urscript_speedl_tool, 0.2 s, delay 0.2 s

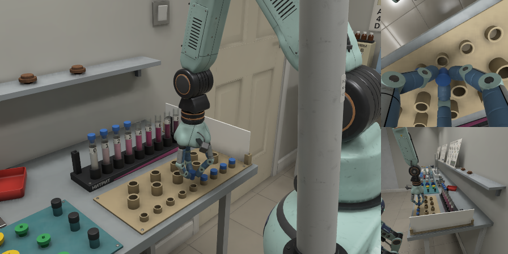R 8 490 827, 0 100 0, -98 0 21, 15, tips 0 -17 146, 13 7 146, -14 7 146. Base. Camera 546, 0 40 92, 100 -1 0

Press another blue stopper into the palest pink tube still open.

speedl(in_tool([-0.145, 0.144, -0.132, 0.00, 0.00, -0.46]), a=5)
rq_move(254)
set_thumb([0.000, 0.000, 0.000])
set_index([0.000, 0.000, 0.000])
set_middle([0.000, 0.000, 0.000])
set_base([0.000, 0.000, 0.00])
